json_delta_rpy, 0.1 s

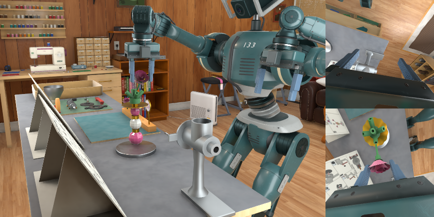R 527 -38 302, 0 -9 -100, -98 19 -1, 55. L 289 330 289, 20 0 -98, 0 100 0, 110. Base. Camera 1013 921 467, -50 -83 -25, -86 51 0

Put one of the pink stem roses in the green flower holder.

{"right": {"position": {"x": -0.6, "y": -2.6, "z": -1.7}, "grip": 0.40}}
